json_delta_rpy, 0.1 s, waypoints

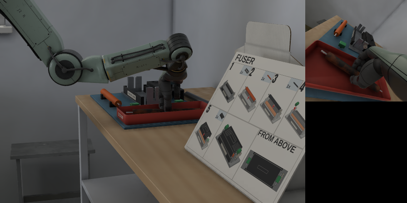R 634 -70 35, 1 3 -100, 34 94 4, 24, tips 20 35 149, 31 77 150, 8 77 150, -13 51 67. Base. Camera -44 -1432 411, 41 89 -22, 91 -42 1

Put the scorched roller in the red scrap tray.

{"arm": {"position": {"x": -0.1, "y": 0.0, "z": -0.5}, "grip": 0.20, "thumb": {"thumb_x": 0.1, "thumb_y": 1.3, "thumb_z": -0.3}, "index": {"index_x": 0.1, "index_y": 0.6, "index_z": -0.1}, "middle": {"middle_x": 0.0, "middle_y": 0.5, "middle_z": -0.1}, "ring": {"ring_x": 0.0, "ring_y": 0.0, "ring_z": -0.1}}, "base": {"forward": 0.7, "left": 0.0, "turn_left": 0.0}}
